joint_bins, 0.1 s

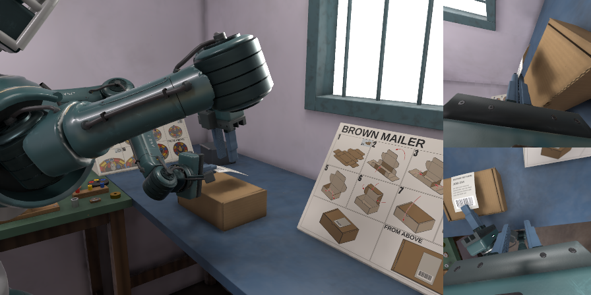R joints 119 47 -105 111 101 -84 62, 450 -190 225, 19 0 -98, 0 -100 0, 30. L joints 96 -15 -124 90 31 -109 38, 511 -49 142, 94 31 -12, -13 1 -99, 0. Torso joints 342. Base. Camera -71 -804 451, 61 75 -25, 77 -64 -2

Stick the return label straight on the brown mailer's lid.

120 112 128 109 128 129 126 70 124 127 126 126 127 128 129 0 128 128 128 128
